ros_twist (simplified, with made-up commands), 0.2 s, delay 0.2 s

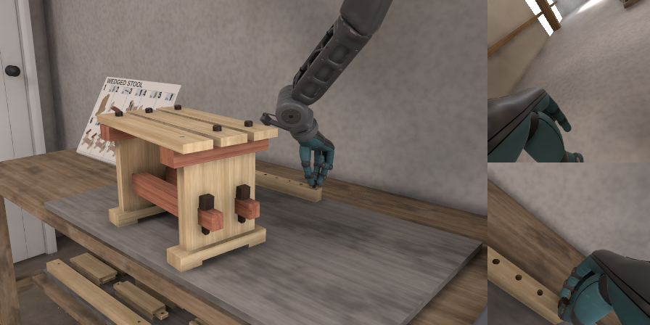R 215 -354 71, -5 -4 -100, 70 -72 0, 6, tips 16 35 124, 24 59 125, 6 54 124, -10 41 58. L 391 -264 987, 69 -72 0, 64 61 -47, 22, tips 16 -21 124, 15 -72 125, 7 -43 74, -10 -40 66. Base. Camera -875 -135 422, 96 -4 -27, -4 -100 0

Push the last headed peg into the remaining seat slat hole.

right_twist: {linear: {x: 0.001, y: -0.001, z: 0.041}, angular: {x: 0.00, y: 0.00, z: 0.00}}
right_gripper: {position: 0.000}
right_thumb: {thumb_x: 0.000, thumb_y: 0.000, thumb_z: 0.000}
right_index: {index_x: 0.000, index_y: 0.000, index_z: 0.000}
right_middle: {middle_x: 0.000, middle_y: 0.000, middle_z: 0.000}
right_ring: {ring_x: 0.000, ring_y: 0.004, ring_z: -0.005}
left_twist: {linear: {x: 0.000, y: 0.000, z: 0.000}, angular: {x: 0.00, y: 0.00, z: 0.00}}
left_gripper: {position: 0.022}
left_thumb: {thumb_x: 0.000, thumb_y: 0.000, thumb_z: 0.000}
left_index: {index_x: 0.000, index_y: 0.000, index_z: 0.000}
left_middle: {middle_x: 0.000, middle_y: 0.000, middle_z: 0.000}
left_ring: {ring_x: 0.000, ring_y: 0.000, ring_z: 0.000}
cmd_vel: {linear: {x: 0.000, y: 0.000}, angular: {z: 0.00}}
